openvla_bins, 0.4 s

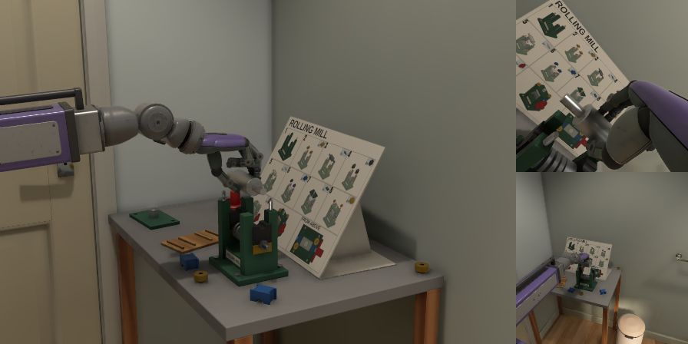R -27 18 1414, 43 86 28, 80 -51 32, 31, tips 15 25 122, 24 71 123, 7 71 123, -8 29 64, -17 31 57. Base. Camera 555, -1 -97 -25

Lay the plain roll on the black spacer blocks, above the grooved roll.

130 151 129 130 131 125 44 128 128 128 128 128 128 128 128 128 128 128 128 128 128 128 128 128 128
